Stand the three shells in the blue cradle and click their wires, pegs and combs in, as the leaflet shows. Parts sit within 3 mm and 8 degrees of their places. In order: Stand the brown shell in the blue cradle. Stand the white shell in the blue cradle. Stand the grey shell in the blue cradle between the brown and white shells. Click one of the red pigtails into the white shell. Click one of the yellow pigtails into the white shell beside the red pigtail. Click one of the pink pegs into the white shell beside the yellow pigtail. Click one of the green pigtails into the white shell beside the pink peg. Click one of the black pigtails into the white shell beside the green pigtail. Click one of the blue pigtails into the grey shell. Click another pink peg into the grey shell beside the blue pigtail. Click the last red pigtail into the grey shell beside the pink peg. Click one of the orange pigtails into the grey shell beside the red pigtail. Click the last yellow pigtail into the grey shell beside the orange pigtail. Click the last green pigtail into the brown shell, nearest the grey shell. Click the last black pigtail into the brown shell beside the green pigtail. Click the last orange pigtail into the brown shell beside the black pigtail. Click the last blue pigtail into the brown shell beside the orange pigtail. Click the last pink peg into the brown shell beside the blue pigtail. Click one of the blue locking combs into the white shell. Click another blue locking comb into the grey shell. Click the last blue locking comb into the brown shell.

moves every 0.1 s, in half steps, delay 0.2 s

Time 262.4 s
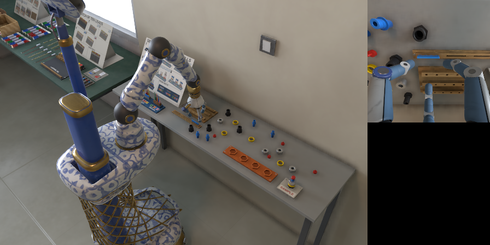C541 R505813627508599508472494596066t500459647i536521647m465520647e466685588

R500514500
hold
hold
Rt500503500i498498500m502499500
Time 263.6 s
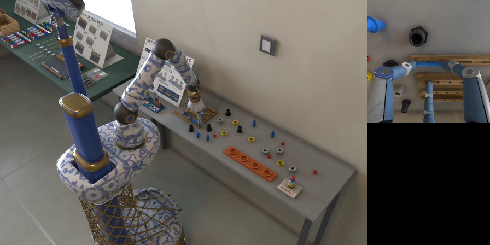C541 R504819627508599508472494596055t500463646i531519646m472516645e468688591

hold
Ri495493498
R498498501
R500486500
R500470500
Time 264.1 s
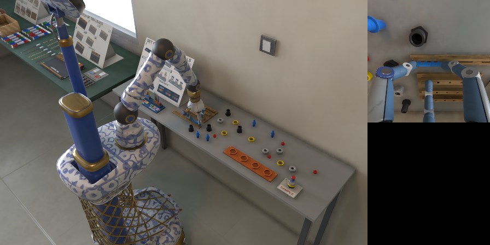C541 R505819626508599508472494596052t500464647i531519647m475514645e468688591

R500450500
R500432500
R497422502
R489420509
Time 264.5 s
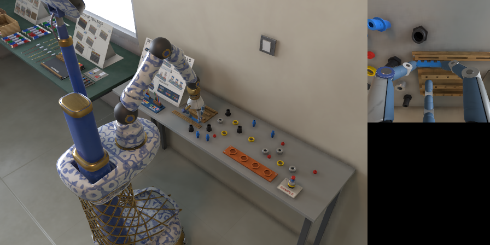C541 R504811627508599508472494596052t500464647i531519647m475514645e463682586

R467434526
R442454542
R426478555
R418492561i495492499
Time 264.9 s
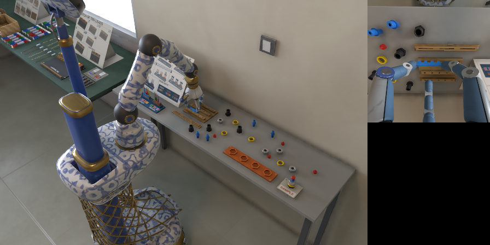C541 R501796629508599509472494596052t500464647i531519647m475514645e454677583

R413500564500500500500
R412500565
R412500565
R413500564
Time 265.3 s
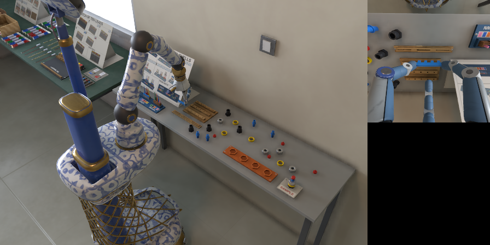C541 R481793643508599508472494596052t500464647i532519647m475514645e445675588

R415500563
R413500564
R414502561
R418506558
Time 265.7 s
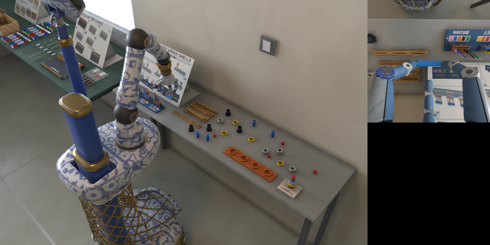C541 R462793657508599508473494596052t500464647i532519647m475514645e440676596

R440526544503498500500
R464546528
R485556514
R499554506
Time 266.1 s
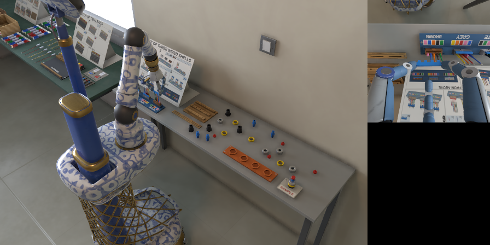C541 R447798668508599509472494596052t500464647i532519647m475514645e437680605

R505544504
R505530504
R504516502
hold
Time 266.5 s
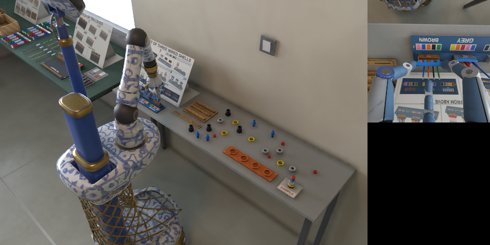C541 R447807670508599509472494596052t500464647i532519647m475514645e439684610

hold
hold
hold
R500502500500502500500
R501506502500504500500
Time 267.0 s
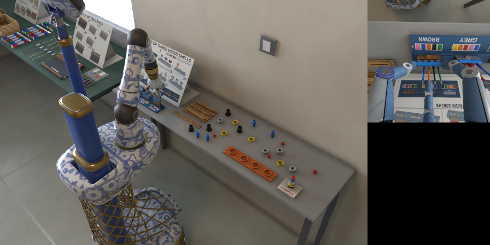C541 R447809670508599509472493596052t500464647i532519647m475514645e439685612

R504508502500506500500
R504508502
R503506500
R501504502
